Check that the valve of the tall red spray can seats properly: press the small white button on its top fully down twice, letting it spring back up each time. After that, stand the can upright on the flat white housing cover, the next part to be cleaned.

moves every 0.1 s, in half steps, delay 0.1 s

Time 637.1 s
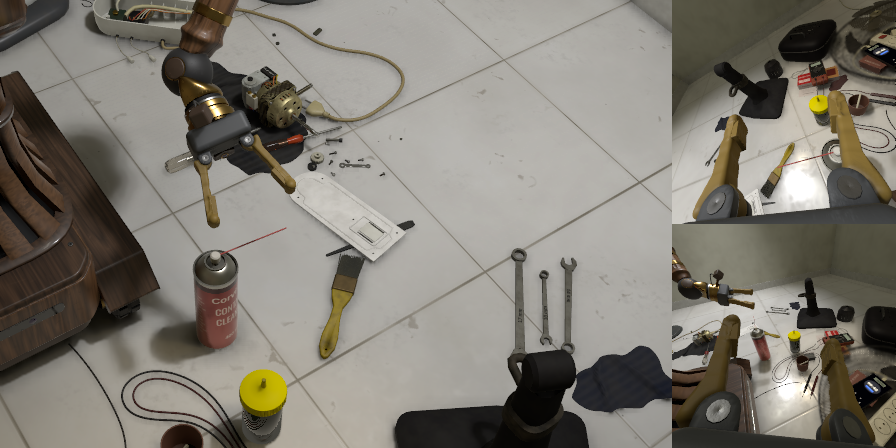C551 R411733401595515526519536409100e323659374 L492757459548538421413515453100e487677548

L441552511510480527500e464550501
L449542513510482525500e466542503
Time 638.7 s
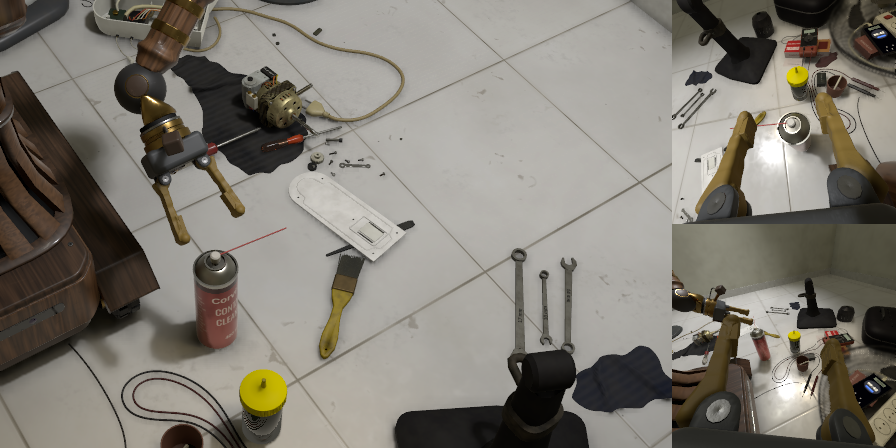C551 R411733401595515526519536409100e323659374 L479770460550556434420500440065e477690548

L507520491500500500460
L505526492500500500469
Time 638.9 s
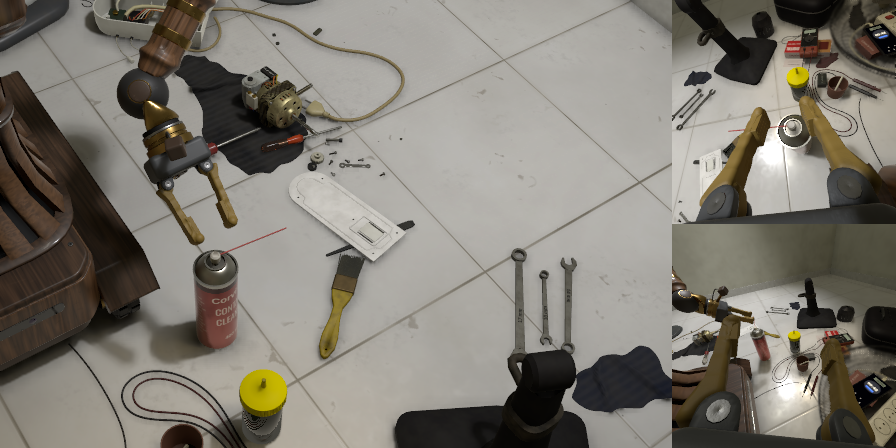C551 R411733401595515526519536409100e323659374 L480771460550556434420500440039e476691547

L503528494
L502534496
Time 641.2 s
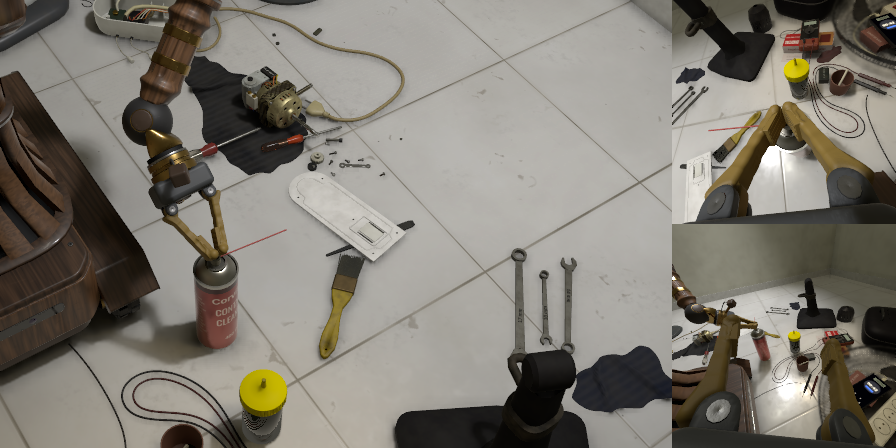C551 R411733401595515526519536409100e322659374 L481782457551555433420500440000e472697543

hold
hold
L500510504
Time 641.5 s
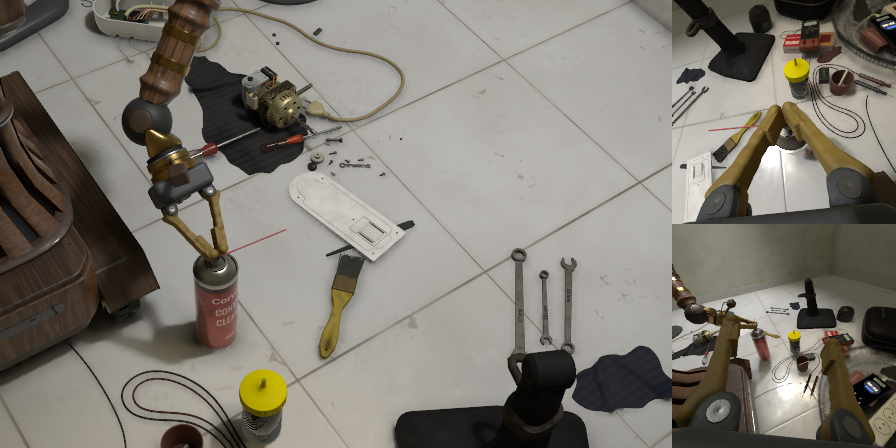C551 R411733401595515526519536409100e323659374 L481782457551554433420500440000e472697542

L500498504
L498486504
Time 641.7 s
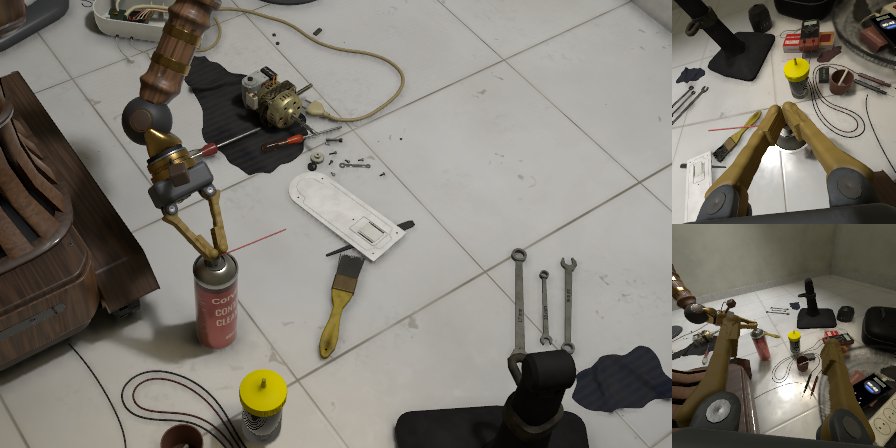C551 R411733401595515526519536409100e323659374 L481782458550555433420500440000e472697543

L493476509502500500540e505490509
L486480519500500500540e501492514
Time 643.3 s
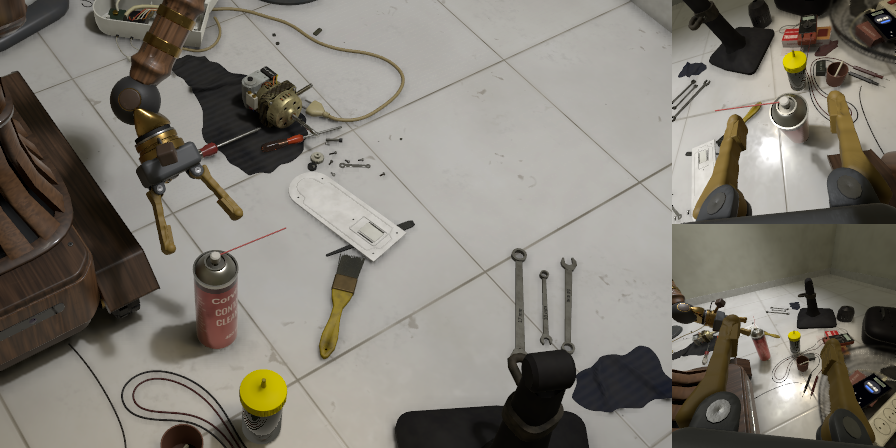C551 R411733401595515526519536409100e323659374 L476780465550556434420500440099e472695548

L507588489504500502500
L514586479504500502500e459548442
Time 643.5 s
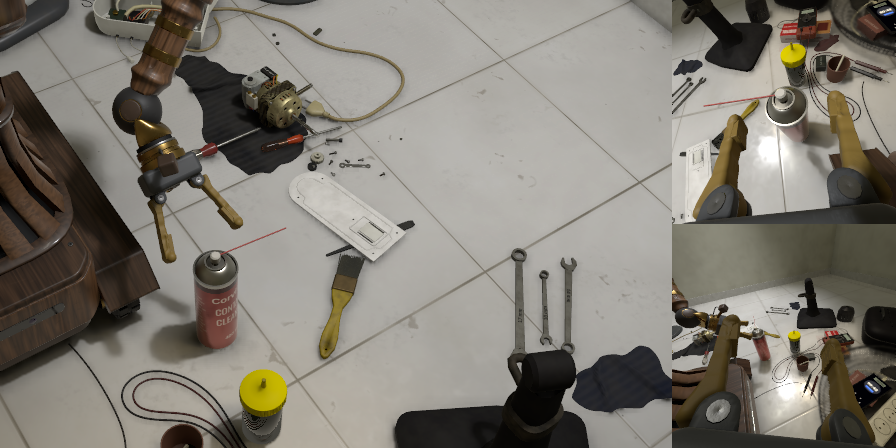C551 R411733401595515526519536409100e323659374 L476785465549557434420500440099e470698545

L523570472504500502500e463542442
L525550468
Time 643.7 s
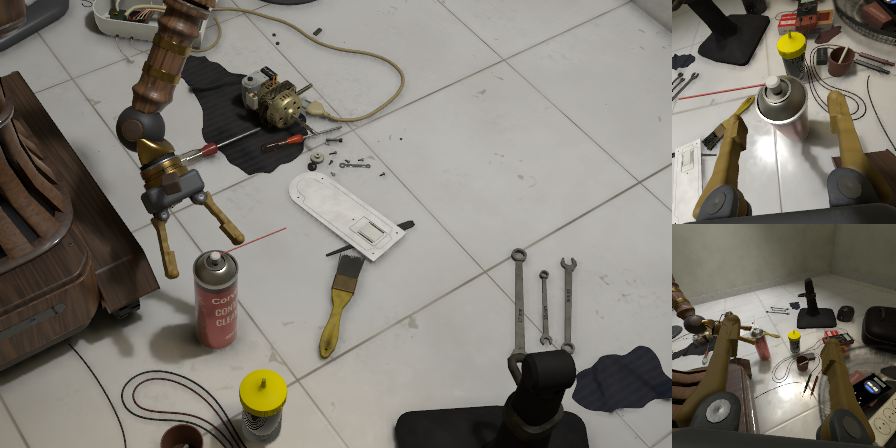C551 R411733401595515526519536409100e323659374 L477796463549558435420500440099e466702540

L523530472
L514516479
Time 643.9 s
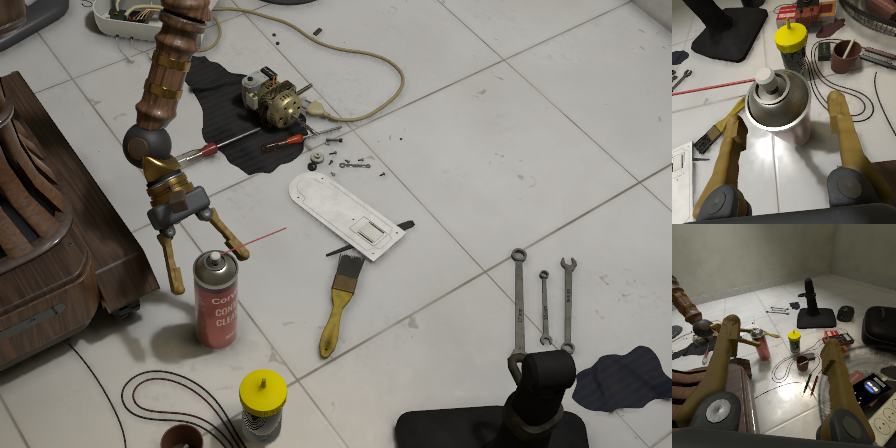C551 R411733401595515526519536409100e323659374 L479801460549559435420500440099e463705536

L507506491
hold
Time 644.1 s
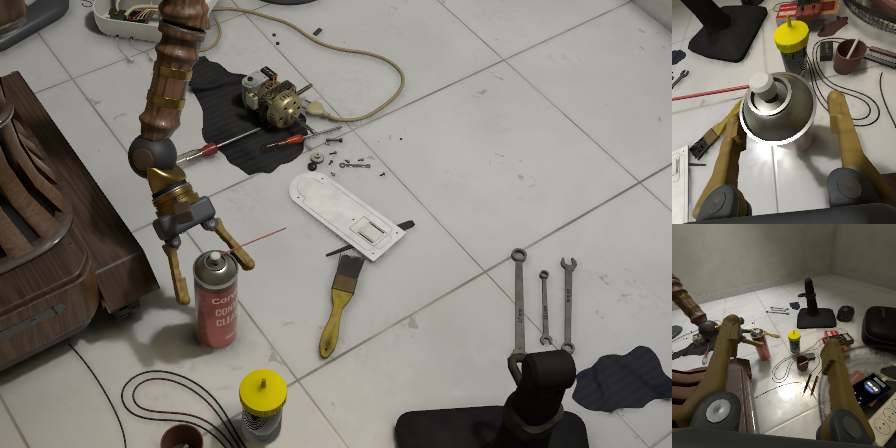C551 R411733401595515526519536409100e323659374 L481803458549559435420500440099e463706533

hold
L500498502500500500460
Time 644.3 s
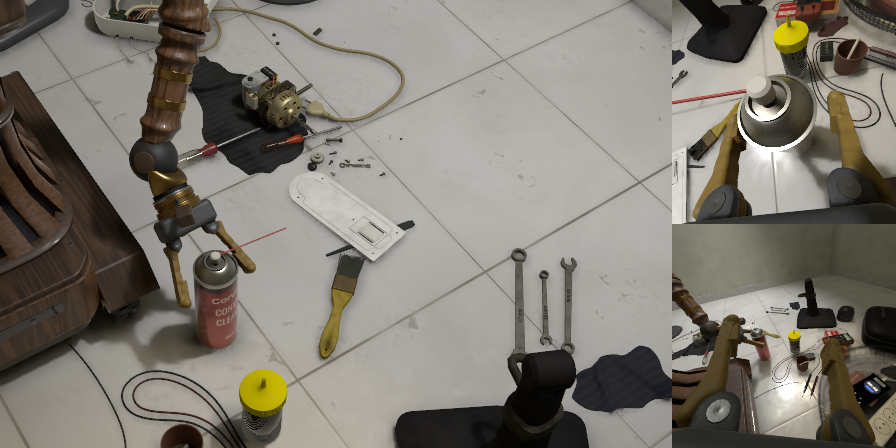C551 R411733401595515526519536409100e323659374 L481803457549559436420500440099e462706532

L500498502500500500460
L500500500500500500460
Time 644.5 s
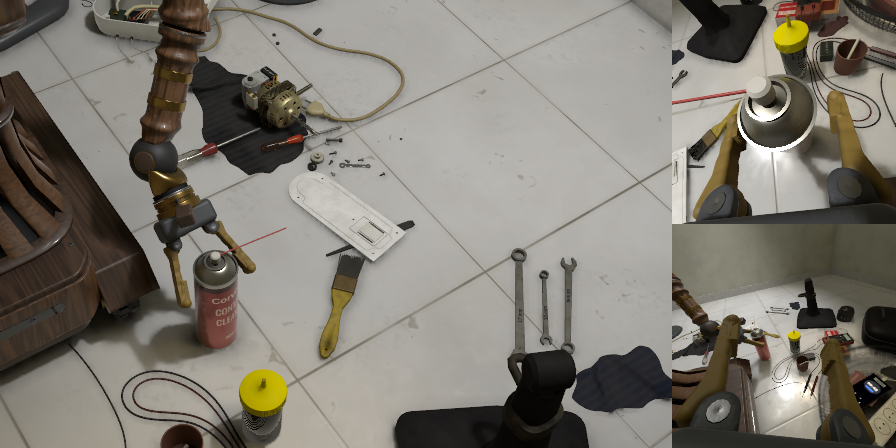C551 R411733401595515526519536409100e323659374 L481803457549559436420500440095e463706532

L500500500500500500471
hold
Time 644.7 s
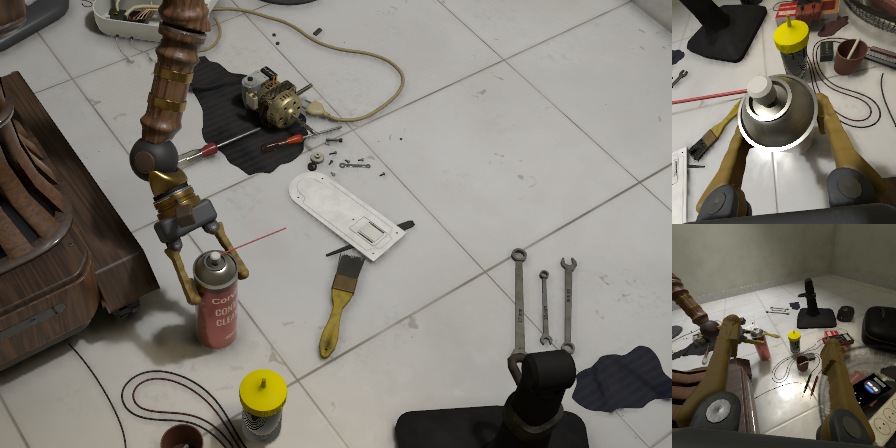C551 R411733401595515526519536409100e323659374 L481803457549559436420500440066e463706532

hold
hold
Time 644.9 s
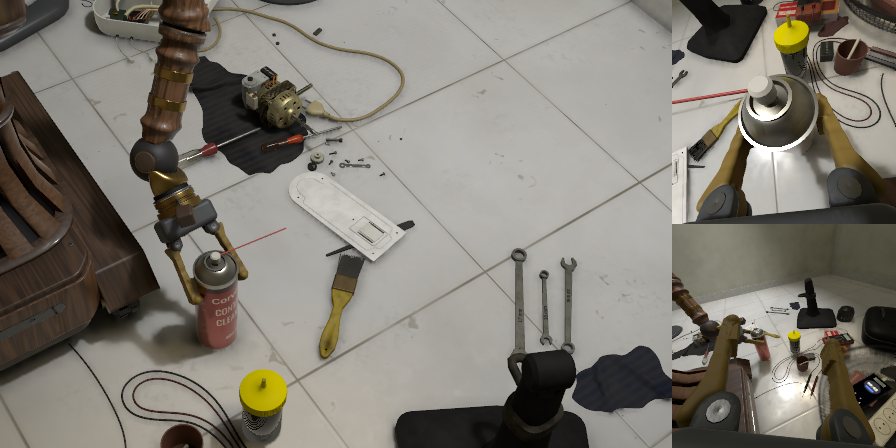C551 R411733401595515526519536409100e323659374 L481803457549559436420500440065e463706532

hold
L500488504
L505476509500498500500
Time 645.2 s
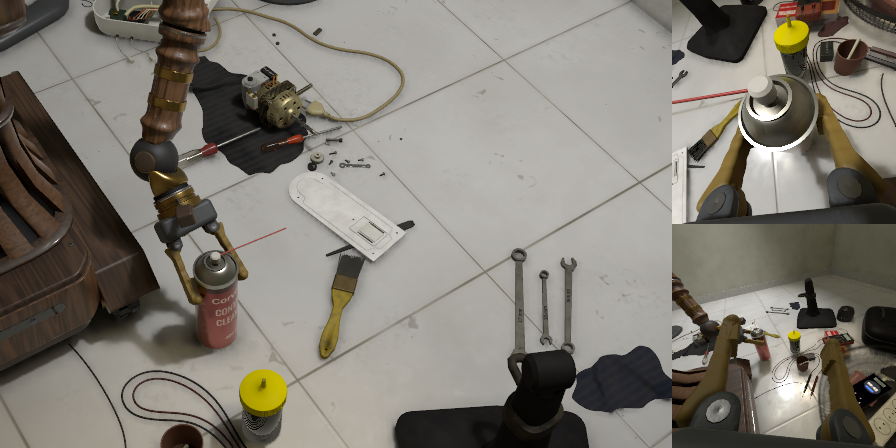C551 R411733401595515526519536409100e323659374 L481803457549559436420500440065e463706532

L520458526500490500500
L534448545498480500500
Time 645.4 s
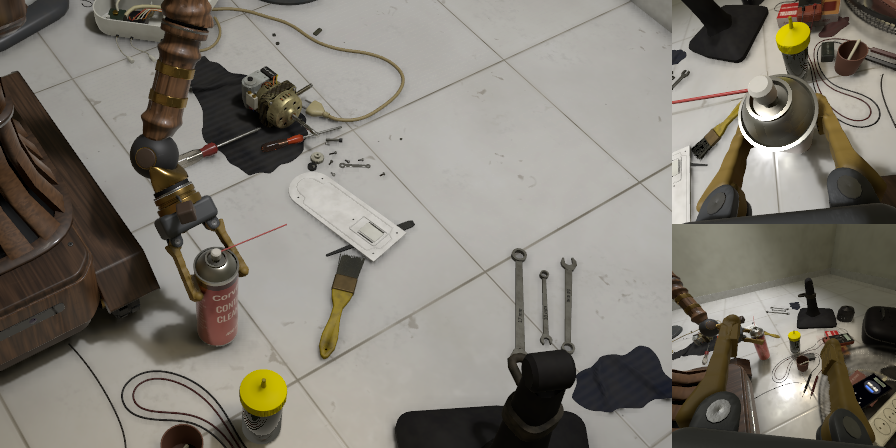C551 R411733401595515526519536409100e323659374 L482801458549559436421500439065e464705534

L552448571498470498500
L564456588498462498500
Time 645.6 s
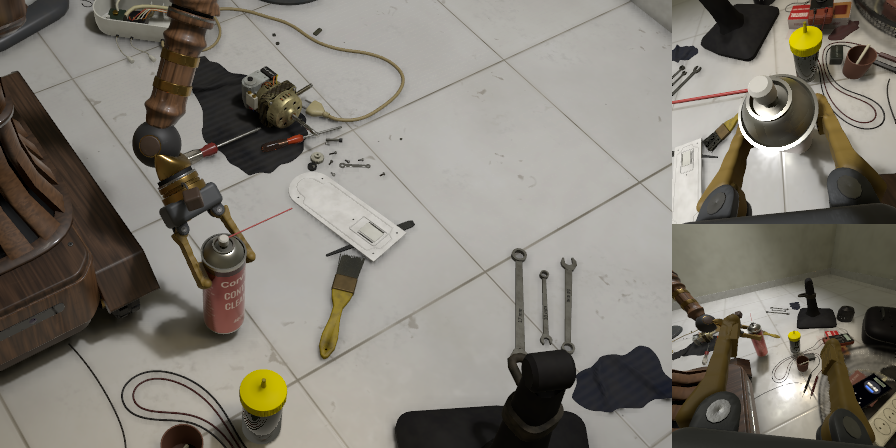C551 R411733401595515526519536409100e323659374 L484798461552560439424500435065e466703538

L571468601500456498500
L575476605500454500500e509480537
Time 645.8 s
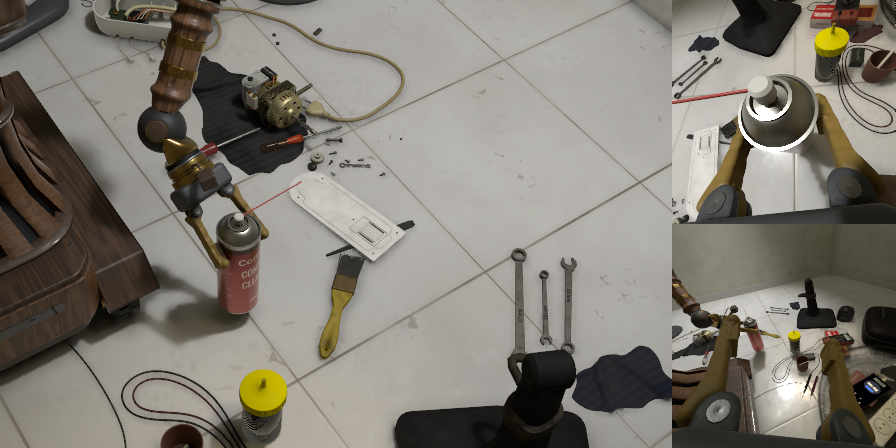C551 R411733401595515526519536409100e323659374 L491793471560559446434500425065e469699542

L574484607500454500500e505484533
L574490607500454500500e504486526
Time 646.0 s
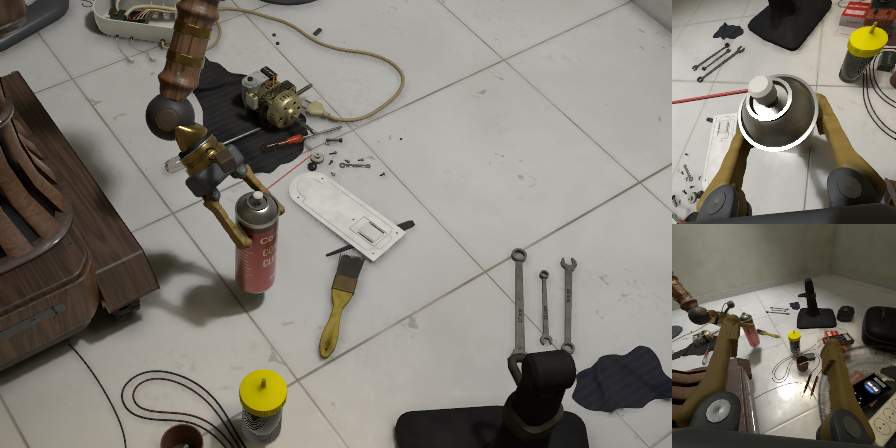C551 R411733401595515526519536409100e323659374 L498791480567559456445500416065e470697546

L574494607500454498500e504488518
L574496607500454498500e505490513
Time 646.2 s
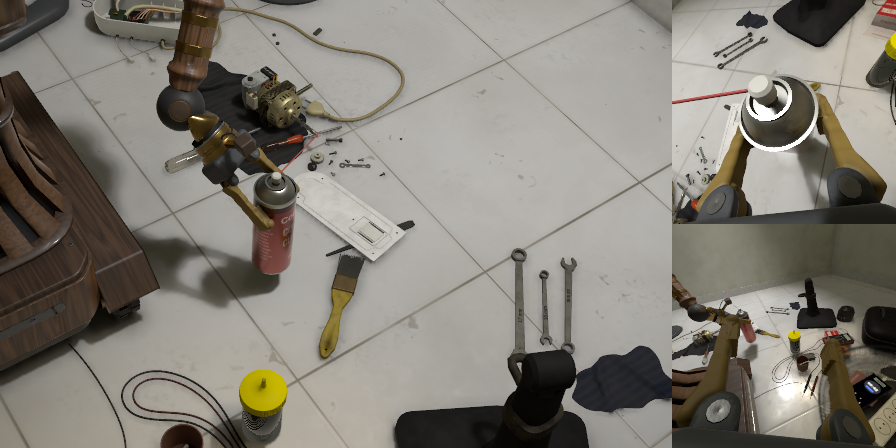C551 R411733401595515526519536409100e323659374 L503791487572559463454500411065e471695550

L572500607500454500500e503492508
L574502607500454500500e504494504
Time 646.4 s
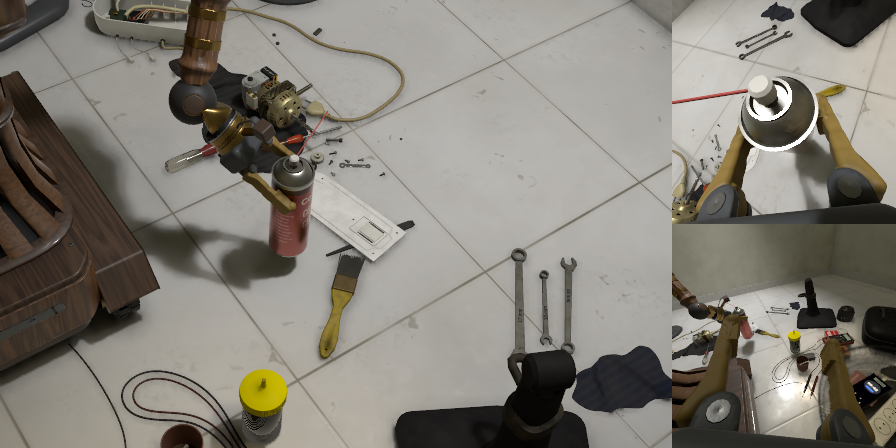C551 R411733401595515526519536409100e323659374 L510790497576559474467500405065e471694552

L572506607500454500500
L571510605500456498500
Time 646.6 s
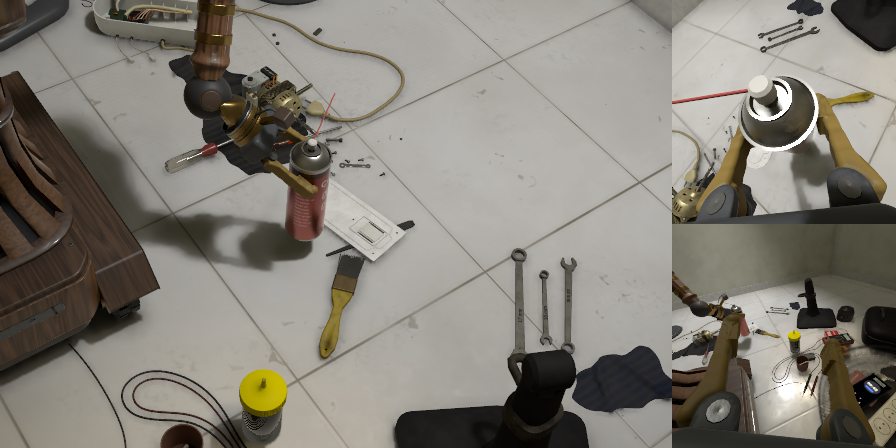C551 R411733401595515526519536409100e323659374 L518791509580559488485500401065e471692553

L565514597500462498500
L554516583500472500500
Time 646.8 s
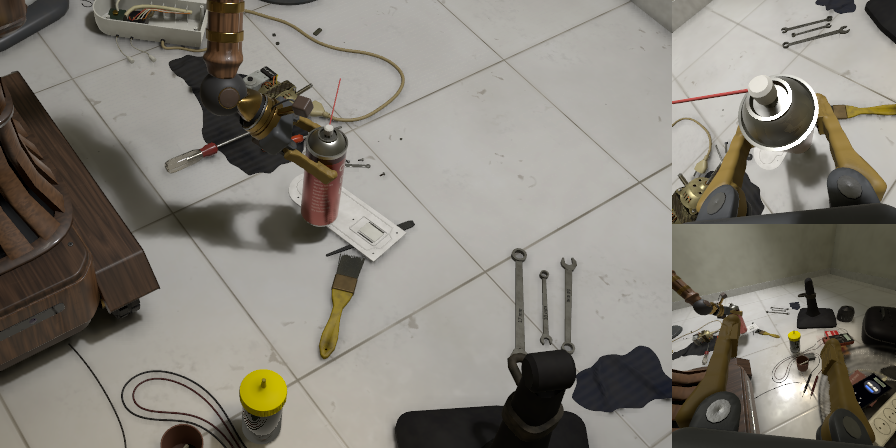C551 R411733401595515526519536409100e323659374 L525792519581559499498500400065e472692553

L537518560500484500500
L523516536
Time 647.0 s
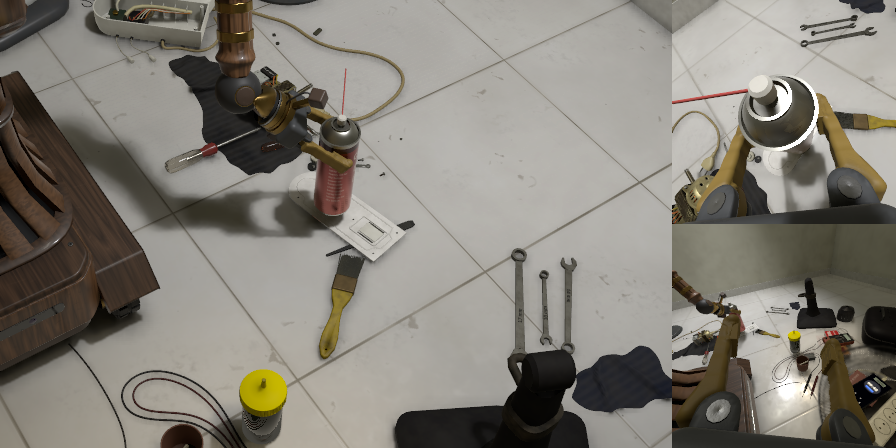C551 R411733401595515526519536409100e323659374 L530794526581559505507500400065e472693552

L508510517
L503502508
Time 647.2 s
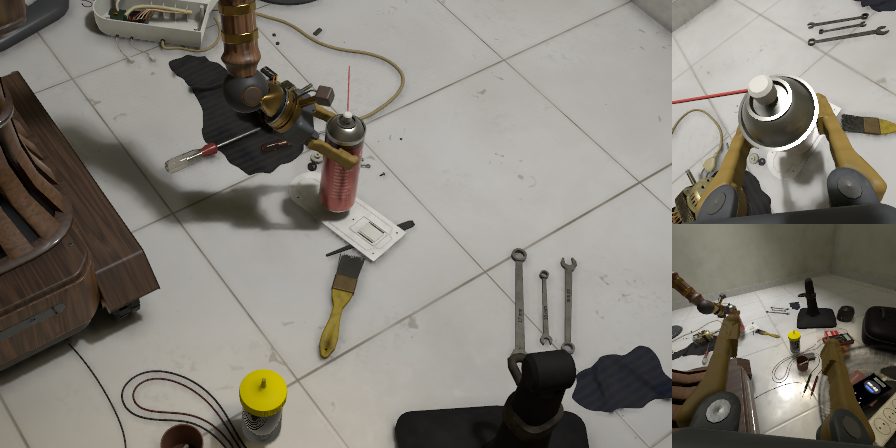C551 R411733401595515526519536409100e323659374 L531796529581559507508500400065e471694552

L500500502
hold
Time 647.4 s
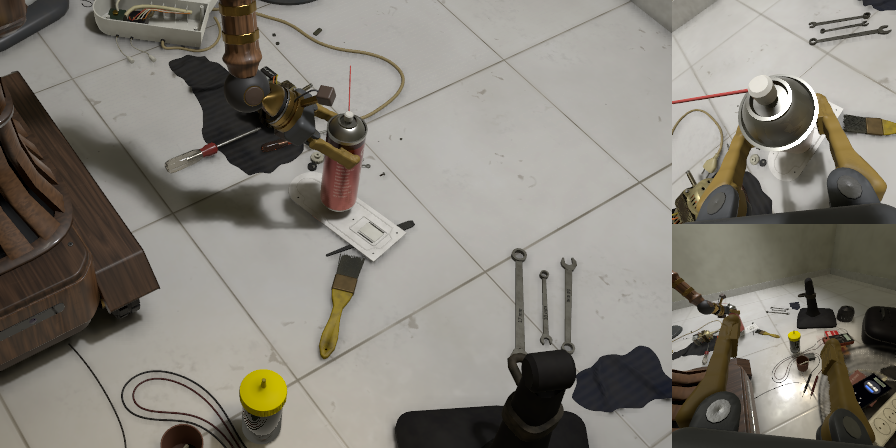C551 R411733401595515526519536409100e323659374 L532796529581559507508500400065e471694551

hold
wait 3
L498496500
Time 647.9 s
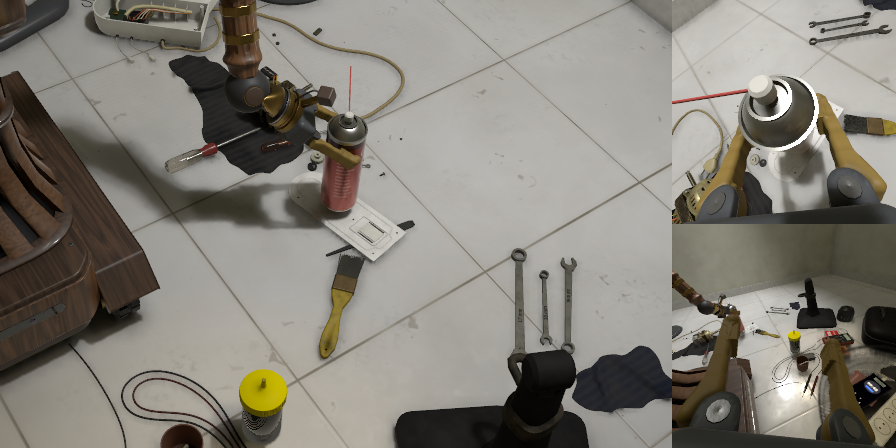C551 R411733401595515526519536409100e323659374 L532796529581559507508500400065e471694551

L498494502
hold
hold
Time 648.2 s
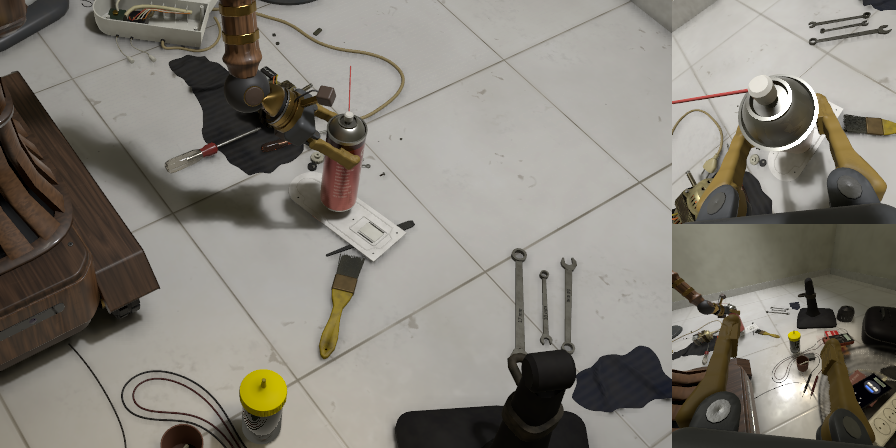C551 R411733401595515526519536409100e323659374 L532796529581559507508500400065e471694551

hold
L496508498
L492518495
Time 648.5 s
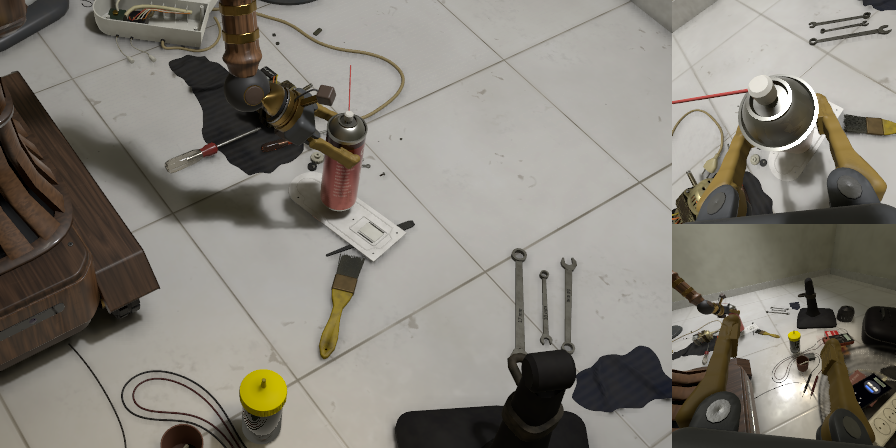C551 R411733401595515526519536409100e323659374 L532796529581559507508500400065e471694551

L492526495
L496522498
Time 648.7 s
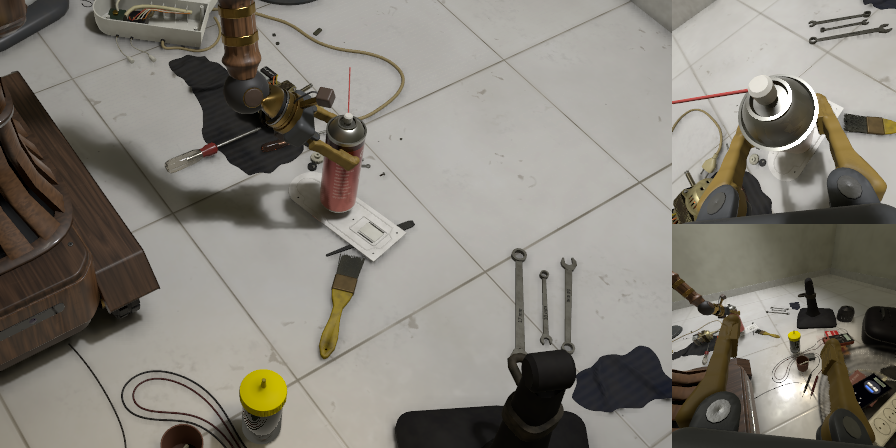C551 R411733401595515526519536409100e323659374 L531797529581559507508500400065e470696550

L498518500
L498512502
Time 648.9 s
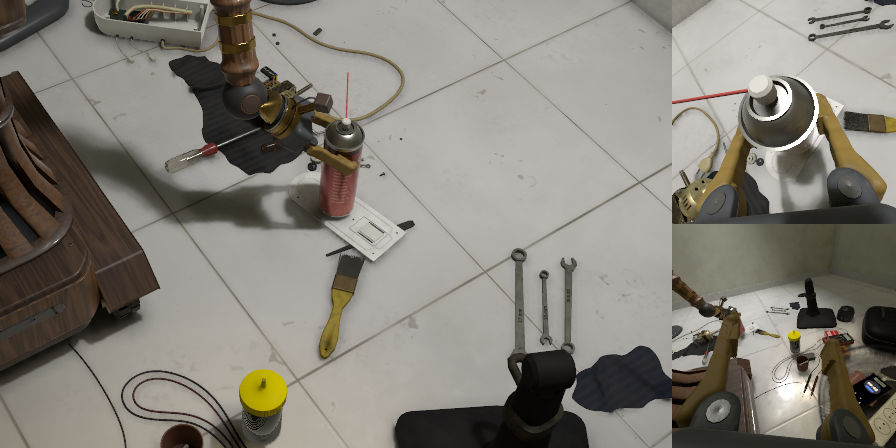C551 R411733401595515526519536409100e323659374 L531800529581559506508500400065e468698548

L498506502
hold
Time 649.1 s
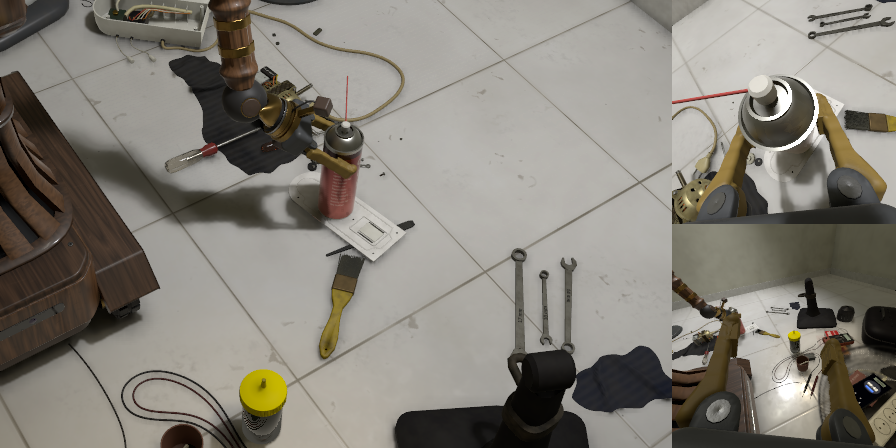C551 R411733401595515526519536409100e323659374 L531802529581559506508500400065e468699546

hold
hold
L498504500500500502523
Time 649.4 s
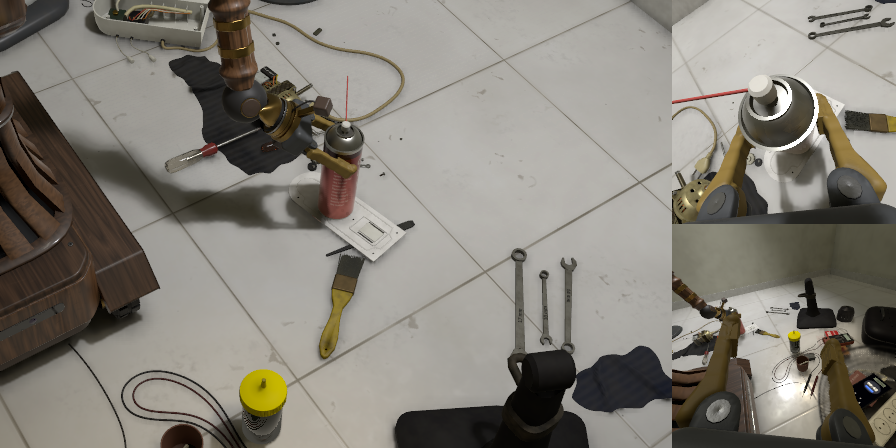C551 R411733401595515526519536409100e323659374 L531802529581558506508500400065e467699546

hold
hold
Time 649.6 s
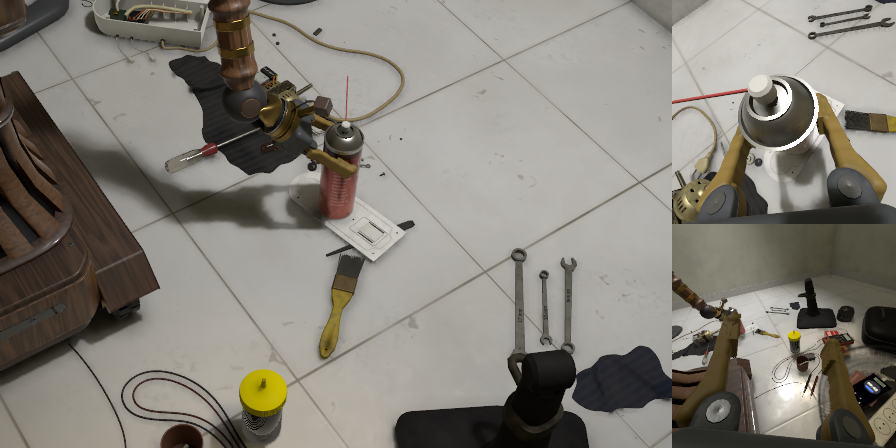C551 R411733401595515526519536409100e323659374 L531802529581558506508500400065e467699546

hold
L494494499500500500512
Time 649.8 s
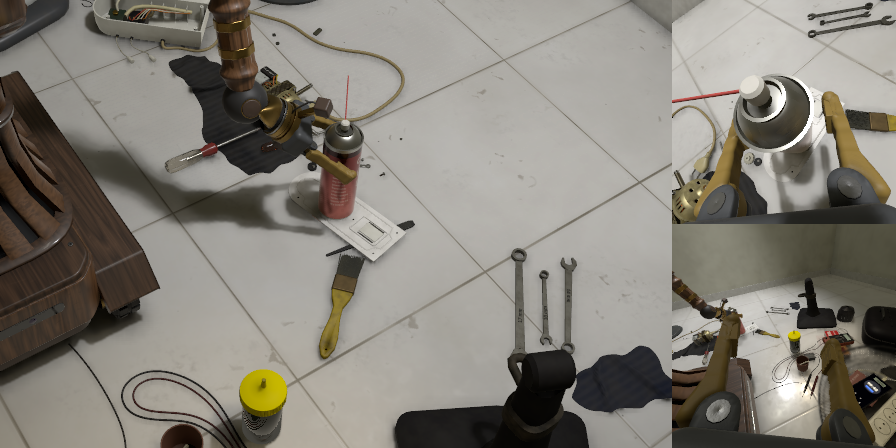C551 R411733401595515526519536409100e323659374 L531802529580559506508500400088e467699546

L484486499e497498510
L468474499e501488528
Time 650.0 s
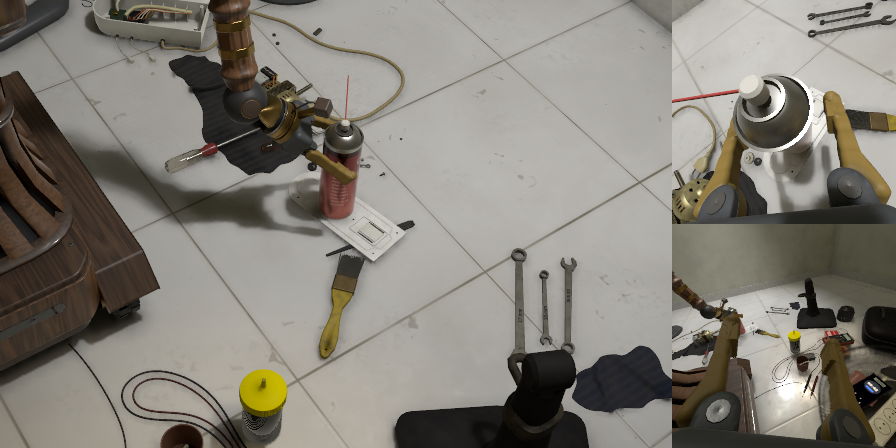C551 R411733401595515526519536409100e323659374 L531802528580559506508500400098e467699546

L446460499
L432448498
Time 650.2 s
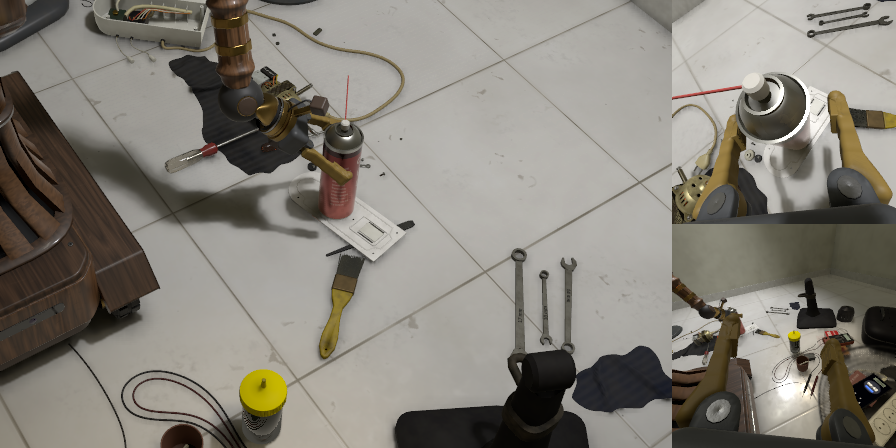C551 R411733401595515526519536409100e323659374 L528801528580559506508500400100e467698549

L422442495
L420440495
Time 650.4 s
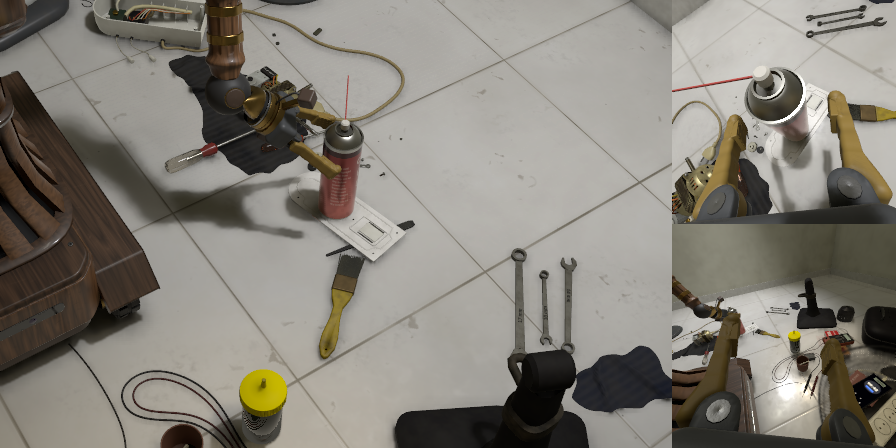C551 R411733401595515526519536409100e323659374 L522796528580559506508500400100e469694554

L420442495
L430448497
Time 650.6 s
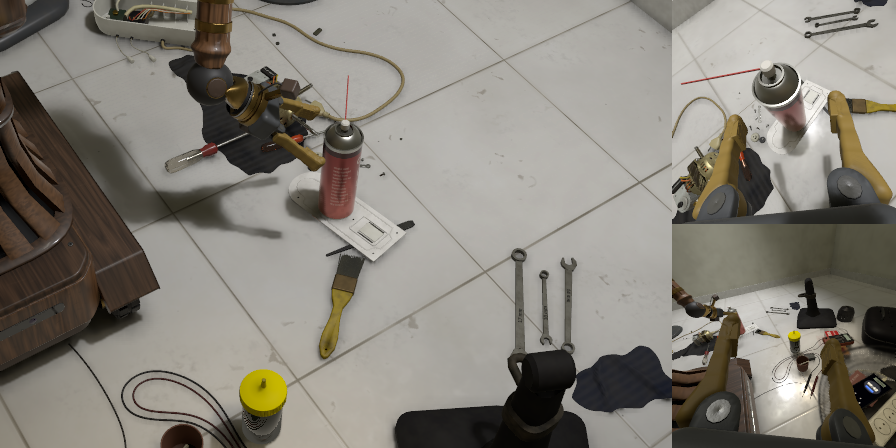C551 R411733401595515526519536409100e323659374 L515791527580559506508500400100e470691558

L448462499
L468476499
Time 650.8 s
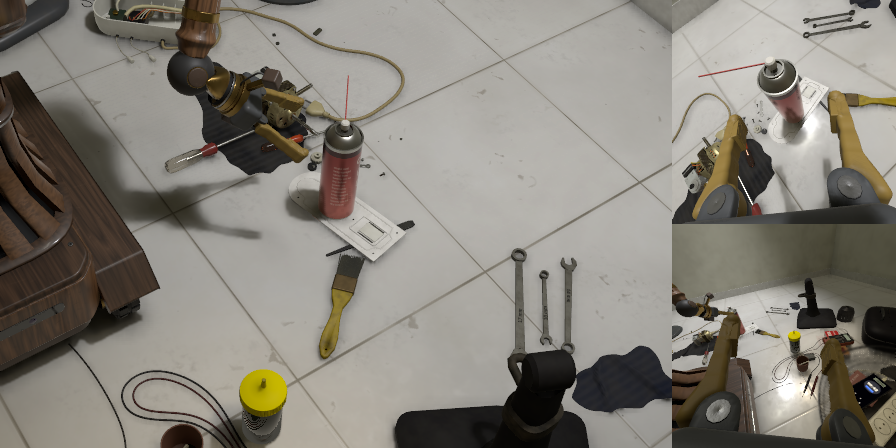C551 R411733401595515526519536409100e323659374 L509786527580559506508500400100e471688561

hold
hold
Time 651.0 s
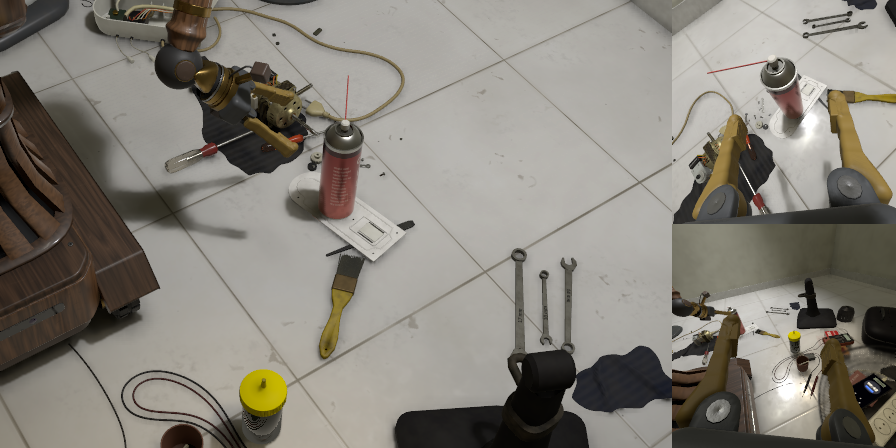C551 R411733401595515526519536409100e323659374 L505784527580559506508500400100e471687562

hold
hold
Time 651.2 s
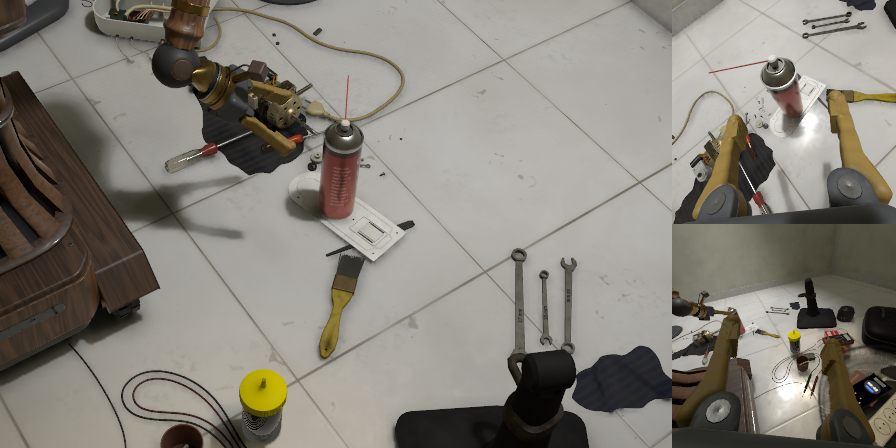C551 R411733401595515526519536409100e323659374 L505783526580559506508500400100e471687562

hold
hold
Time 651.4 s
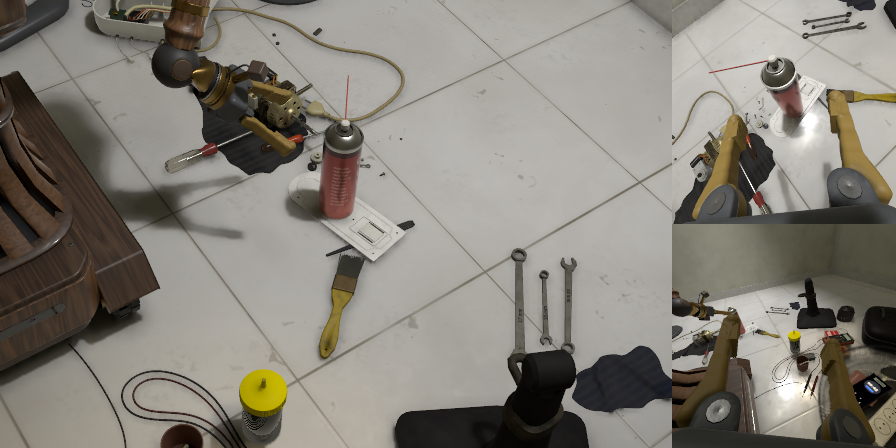C551 R411733401595515526519536409100e323659374 L505783526580559506508500400100e471687562

L500500500
hold
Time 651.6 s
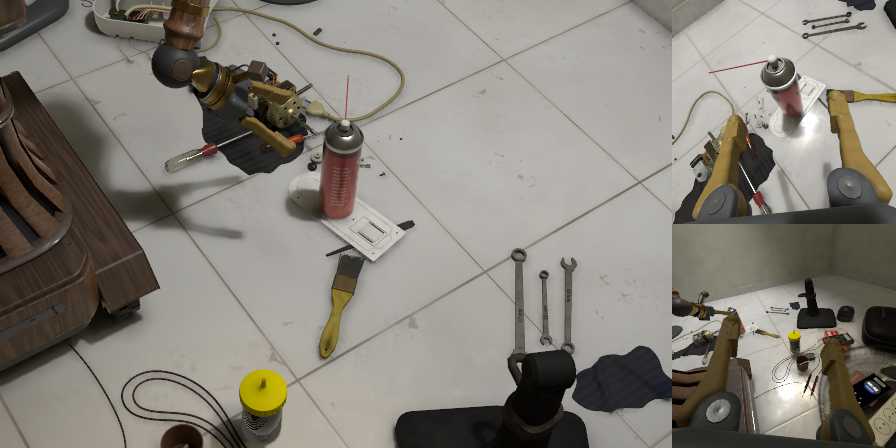C551 R411733401595515526519536409100e323659374 L505783526580559506508500400100e471687562

hold
hold
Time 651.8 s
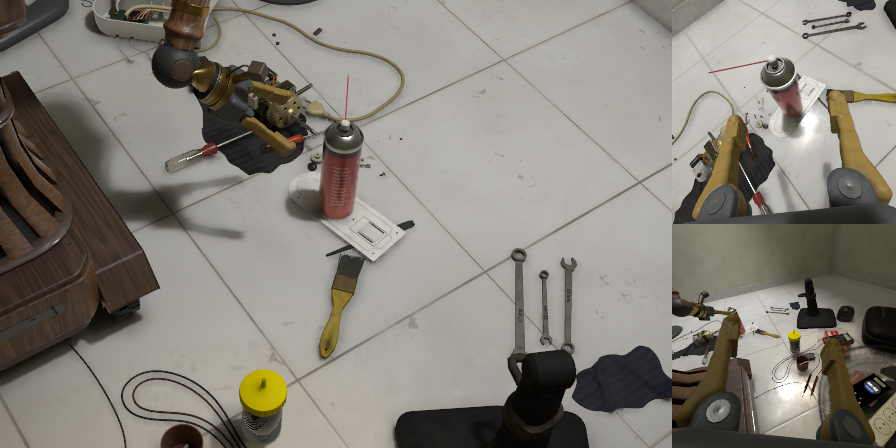C551 R411733401595515526519536409100e323659374 L505783526580559506508500400100e471687562

done
